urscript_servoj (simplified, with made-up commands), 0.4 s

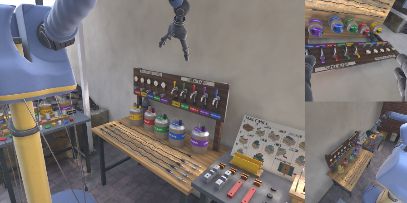R joints 21 107 -11 114 -53 36 27, 626 -539 788, 39 50 -77, -30 86 41, 152, tips 0 -92 177, 15 90 178, -15 90 178. Torso joints 938. Base. Camera -210 -1355 845, 61 73 -31, 77 -63 2
servoj([0.3734, 1.8754, -0.1903, 1.9984, -0.9180, 0.6233, 0.4639])
rq_move(0)
set_thumb([0.000, -0.092, 0.177])
set_index([0.015, 0.090, 0.178])
set_middle([-0.015, 0.090, 0.178])
set_torso([0.938])
set_base([0.000, 0.000, 0.0000])

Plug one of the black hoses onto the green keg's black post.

servoj([0.4981, 1.7361, -0.3159, 2.0203, -0.8656, 0.5685, 0.4304])
set_base([0.000, 0.000, 0.0003])
